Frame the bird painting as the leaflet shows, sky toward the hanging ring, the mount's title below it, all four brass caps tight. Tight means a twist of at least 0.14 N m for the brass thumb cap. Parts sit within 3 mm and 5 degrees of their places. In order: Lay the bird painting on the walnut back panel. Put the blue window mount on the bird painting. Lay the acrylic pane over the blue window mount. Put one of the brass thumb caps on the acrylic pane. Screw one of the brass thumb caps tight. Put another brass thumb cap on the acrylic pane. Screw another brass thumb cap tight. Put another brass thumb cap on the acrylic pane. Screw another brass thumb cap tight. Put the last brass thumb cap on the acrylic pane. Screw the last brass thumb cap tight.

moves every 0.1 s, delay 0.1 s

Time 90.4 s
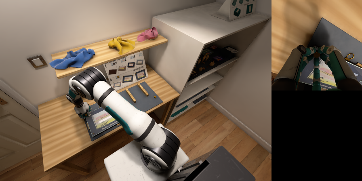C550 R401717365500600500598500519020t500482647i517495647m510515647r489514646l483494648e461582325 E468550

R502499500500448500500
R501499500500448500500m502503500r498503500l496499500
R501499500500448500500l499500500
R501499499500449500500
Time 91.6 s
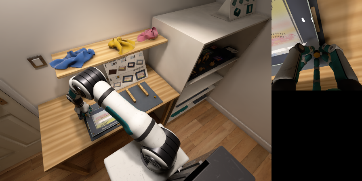C550 R401717365500600500410500544030t500477647i522493647m514519647r486519646l478493647e461582325 E468550

R501498500500448500500
R501499500500449500500
R501499500500449500500
R501499499500448500500
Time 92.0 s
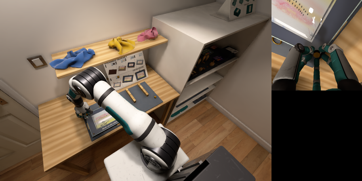C550 R401717365500600500405500467030t500477647i522493647m514519647r486519646l478493647e461582325 E468550

R501498499500448500500
R501498500500449500500
R501499500500449500500
R502499500500448500500
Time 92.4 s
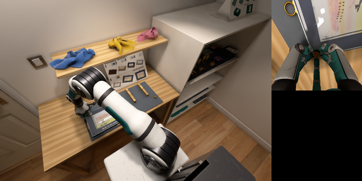C550 R401717365500600500457500410030t500477647i522493647m514519647r486519646l478493647e461582325 E468550

R502499499500448500500
R501498499500449501500
R501498500500449501500
R501499500500448500500
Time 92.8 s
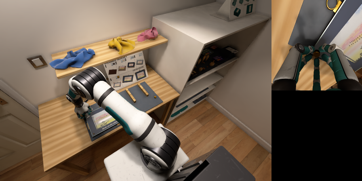C550 R401717365500600500534500406030t500477647i522493647m514519647r486519646l478493647e461582325 E468550

R501499500500458500500
R501499500500479500500
hold
hold
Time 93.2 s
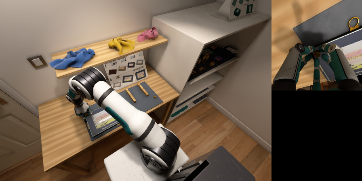C550 R401717365501600500567499426030t500477647i522493647m514519647r486519646l478493647e461582325 E468550

Rt500501500i498501500m499499500r501500500l502500500
R502498499500501501500t500505500i495502500m497496500r503497500l505502500
hold
R501499500500503500500t500505500i495502500m497495500r503496500l505502500
R501499500500509500500t500505500i495502500m497495500r503496500l506502500
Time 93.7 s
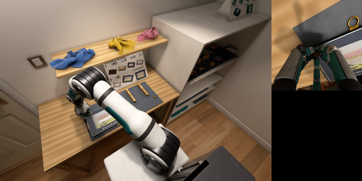C550 R401717365500600500565500424021t500482647i517495647m511515647r489516646l482495647e461582325 E468550

R501499499500517500500t500505500i494502500m496495500r503496500l506502500
R501500499500532500500t500500499i499500499m499499499r503496500l501500499
R502500499500545500500t500503498i494502497m496495497r502496498l506501497
R502500499500550500500t500507496i490504494m493491494r504493495l510502494
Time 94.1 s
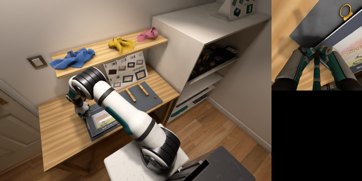C550 R401717365500600500525500403018t500483647i516494648m510513647r491514647l484495647e461582325 E468550

R501500500500552500500t500511495i486506492m491489492r506490493l514504492
R501500500500552500500l514504492
R501499499500551500500
R501499499500551500500
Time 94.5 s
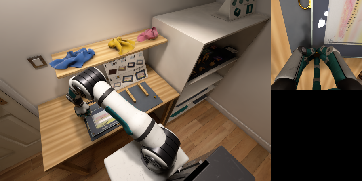C550 R401717365500600500457500410016t500484647i515495647m510513647r491513646l485495647e461582325 E468550

R501499499500552500500t500509495r507491494
R501499499500552500500
R501499500500552500500
R502499500500552500500
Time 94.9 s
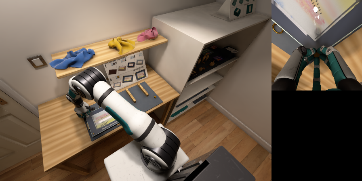C550 R401717365500600500403500477016t500484647i515495647m510513647r491513646l485495647e461582325 E468550

R502499499500551500500
R501499499500551500500
R501499499500552500500
R501499500500552501500
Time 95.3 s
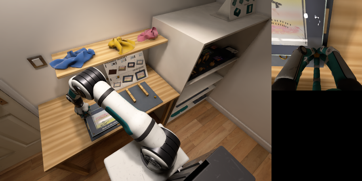C550 R401717365501600500415501553016t500484646i515495647m510513647r491513646l485496647e461582325 E468550

R501500500500552501500
R501499500500552500500
R501499499500551500500l514502493
R501500499500551500500
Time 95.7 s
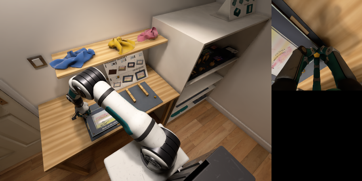C550 R401718365500600500478500598016t500484646i515495647m510513647r491513646l485496647e461582325 E468550

R501499500500552500500
R501499500500552500500
R502500499500551501500
R502499499500551501500
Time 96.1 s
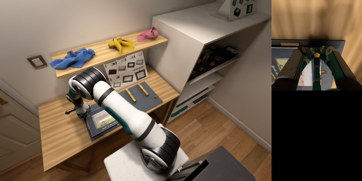C550 R401718365500600500546500589016t500485646i515495647m510513647r491513646l485495647e461582325 E468550

R501499500500552500500
R501500500500552500500m493488493r507490493l513503493
R501499499500552500500
R502499499500552500500
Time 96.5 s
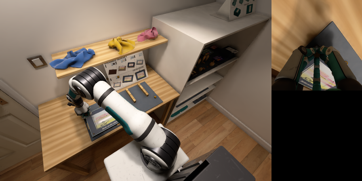C550 R401718365500600500598500520016t500484646i515495647m510513647r491513646l485495647e461582325 E468550

R501500500500551500500
R501499500500541500500
R502499499500521500500
hold
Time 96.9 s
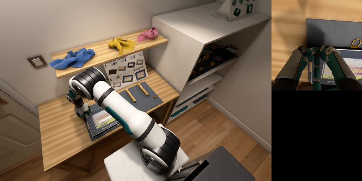C550 R401718365500600500593500463016t500484646i515495647m511512647r491513646l485495647e461582325 E468550

hold
Rt500507496i489504494m493492494r506493495l510502494
R501499500500498500500t500503499i496502498m497497498r502497498l504501498
R501499500500491500500t500499500i500501500m501500500r499500500l499500500
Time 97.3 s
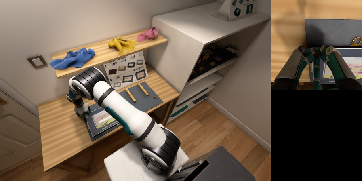C550 R401718365500600500593500463016t500484647i515495647m510512647r491513646l485495647e461582325 E468550

R501499499500483500500i501500500m501500500
R501500499500468500500m501500500r500501500
R501500500500455500500t500499500i501499500m501500500l499500500
R501499500500450500500t500498500i502499500m502502500r499503500l497499500
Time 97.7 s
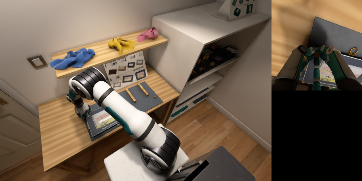C550 R401718365500600500600500510020t500482647i518495648m512514647r489514646l484495647e460582325 E468550

R502498500500448500500t500494500i506497499m504505499r497505500l494498500
R502498500500448501500t500495500i505498499m502505499
R501498500500448501500i503499500m501503500
R501499500500448500500i501500500r499501500
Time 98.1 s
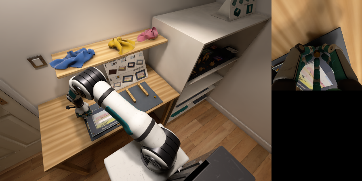C550 R401718365500600500562500578030t500477647i522493647m514518647r487519646l478493647e461582325 E468550

R501499500500449500500
R501499500500449500500m499500500
R501499500500448500500
R501499499500448500500
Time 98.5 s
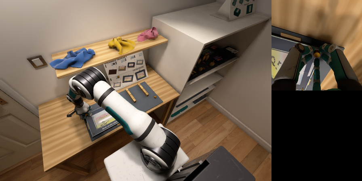C550 R401718365500600500488500599030t500477647i522493647m514519647r487519646l478493647e461582325 E468550

R501498499500449500500
R501498500500449500500
R502499500500448500500
R502499500500448500500
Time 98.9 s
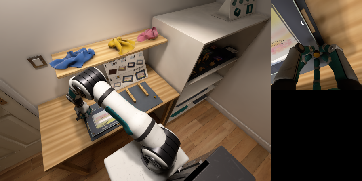C550 R401718365500600500421500561030t500477647i522493647m514519647r487519646l478493647e461582325 E468550

R501499500500448500500
R501499499500449500500
R501499499500449500500
R501498500500448500500
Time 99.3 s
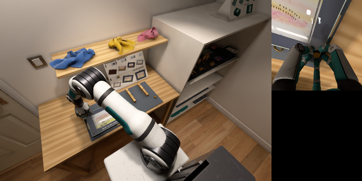C550 R401718365500600500401500487030t500477647i522493647m513519647r486519646l478493647e461582325 E468550

R501498500500448500500
R501499500500448500500
R501499499500448500500
R502499499500449500500
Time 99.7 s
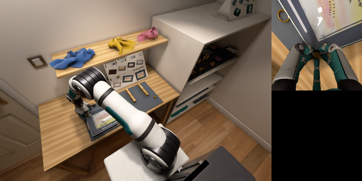C550 R401718365500600500441500420030t500477647i522493647m513519647r486519646l478493647e461582325 E468550

R502498500500449500500
R501498500500448500500
R501499500500448501500
R501499499500449501500
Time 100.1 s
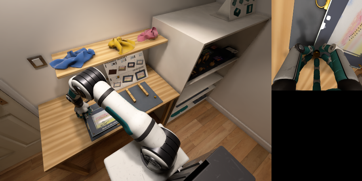C550 R401717365500600500516500401030t500477647i522493647m513519647r486519646l478493647e461582325 E468550

R501499500500449500500
R501499500500458500500
R502499500500479500500
hold
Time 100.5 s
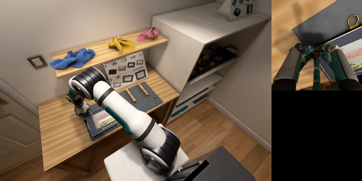C550 R401717365500600500567500426030t500477647i522493647m513519647r486519646l478493647e461582325 E468550

hold
hold
R501499499t500504500i497501500m498497500r501498500l504501499
Rt500506500i495502500m497495500r503496500l506502499
R501498499500501500500t500506500m497495500
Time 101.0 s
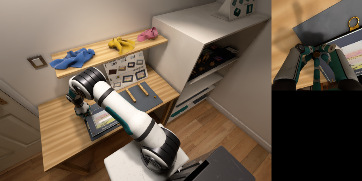C550 R401717365500600500567500426025t500480647i520494647m512517647r487517646l481494647e461582325 E468550

R501498500500503500500t500506500i495502500m496495500r503496500l505502500
R501499500500509500500t500501499i495502499m496495499r503496500l504502500
R501500500500517500500t500500499i494501499m499499499r503496500l505502500
R501500499500531501500t500503499i498500499m498497498r501499499l502500499
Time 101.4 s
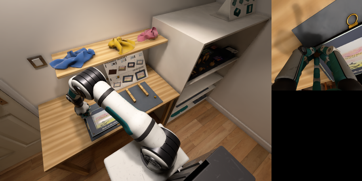C550 R401717365501600500556500417018t500482647i516495647m510513648r490514647l484495647e460582325 E468550

R501500499500545501500t500510496i489504494m492490493r506491494l511503493
R501500500500550500500t500517491i480508486m485482486r511483487l520505486
R501500500500551500500t500521487i474510481m482477481r514478482l526507481
R501499499500551500500t500520488r514479483l526506482
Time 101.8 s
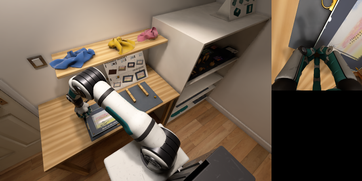C550 R401718365500600500486500401015t500485647i515495646m510512647r492513646l485496646e461582325 E468550

R501499499500551500500i475509483m483478482
R501499500500551500500i476509483m483479482
R501499499500550500500l526505483
R501499499500545500500
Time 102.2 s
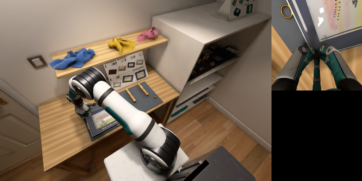C550 R401718365500600500427500432014t500485647i514495646m509512646r492513646l485496646e461582325 E468550

R501499500500539500500
R501499500500534500500
R501499499500530500500
R501499499500527500500r513479484l527504482
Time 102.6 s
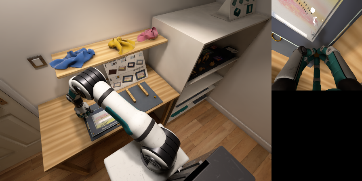C550 R401718365500600500401500489014t500485647i514495646m509512646r491513646l485496646e460582325 E468550

R501499499500524500500
R501499499500520501500
R502499500500518501500
R501499500500516500500l526508482
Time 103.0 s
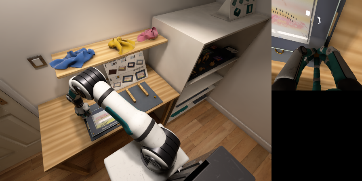C550 R401718365500600500402500521014t500485647i514496646m509512646r491512646l486494646e461582325 E468550

R501499499500513500500
R501499499500508500500
hold
hold
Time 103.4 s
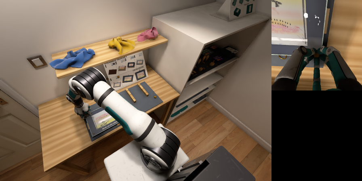C550 R401718365500600500406500534014t500485647i514496646m509512646r491513646l485494646e460582325 E468550

R501499500500514501500
R501499500500529501500
R501499499500532500500
R501499499500529500500
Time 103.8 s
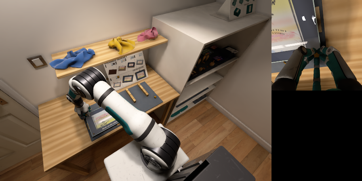C550 R401718365500600500423500563014t500485647i514496646m509512646r491513646l485495646e460582325 E468550

R501499499500525500500i477508484r513478483l526508482
R501499500500523500500
R501499500500520500500
R502498499500517501500
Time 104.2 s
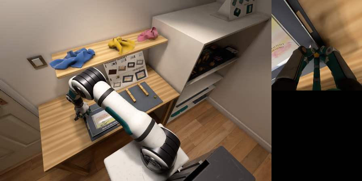C550 R401718365500600500450500586014t500485647i514495646m509512646r491513646l485495646e460582325 E468550

R502499499500510501500
hold
hold
R501499499500515500500l526509481
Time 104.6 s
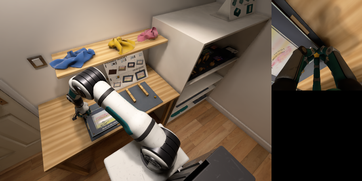C550 R401718365500600500457500590014t500485646i514495646m509512646r491513646l485495646e461582325 E468550

R501499499500529500500
R501498499500531500500
R501498500500529500500
R501499500500526500500
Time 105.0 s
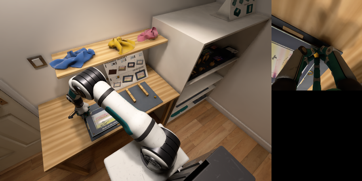C550 R401718365500600500500500600014t500485646i514495646m509512646r492513646l485497646e461582325 E468550

R501499499500523500500i477509484m482480482r512477483l527505481
R501498499500520501500
R501498500500517501500
R501499500500510500500i477511484m480481482
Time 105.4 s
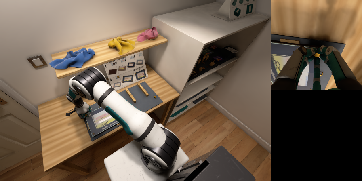C550 R401718365500600500531500595015t500485646i514494646m511511647r491513646l485497646e461582325 E468550

R501498500500504500500
Ri478512484r512477483l527504482
hold
Rm479482482
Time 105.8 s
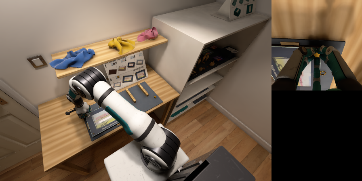C550 R401718365500600500534500594015t500485646i514494646m510511647r491513646l485496646e461582325 E468550

hold
hold
hold
hold
R501497500500515500500
